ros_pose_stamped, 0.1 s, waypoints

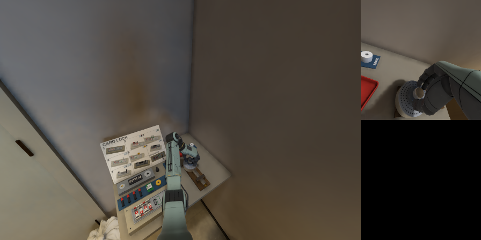R 702 -139 973, -1 0 -100, -9 -100 0, 37, tips 20 28 149, 31 85 150, 8 84 149, -13 49 79. Base. Camera 118 -9 1711, 84 -8 -54, -10 -100 0
pose: {position: {x: 0.7023, y: -0.1388, z: 0.9730}, orientation: {x: 0.999, y: -0.043, z: -0.003, w: 0.001}}
gripper: {position: 0.0375}
thumb: {thumb_x: 0.0196, thumb_y: 0.0278, thumb_z: 0.1487}
index: {index_x: 0.0306, index_y: 0.0847, index_z: 0.1498}
middle: {middle_x: 0.0085, middle_y: 0.0841, middle_z: 0.1495}
ring: {ring_x: -0.0134, ring_y: 0.0487, ring_z: 0.0794}
base: {forward: 0.0000, left: 0.0000, turn_left: 0.000}

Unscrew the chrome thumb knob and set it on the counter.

pose: {position: {x: 0.7026, y: -0.1388, z: 0.9725}, orientation: {x: 0.999, y: -0.042, z: -0.004, w: 0.000}}
gripper: {position: 0.0267}
thumb: {thumb_x: 0.0197, thumb_y: 0.0347, thumb_z: 0.1487}
index: {index_x: 0.0306, index_y: 0.0795, index_z: 0.1498}
middle: {middle_x: 0.0084, middle_y: 0.0788, middle_z: 0.1495}
ring: {ring_x: -0.0130, ring_y: 0.0483, ring_z: 0.0796}
base: {forward: 0.0006, left: 0.0000, turn_left: 0.001}
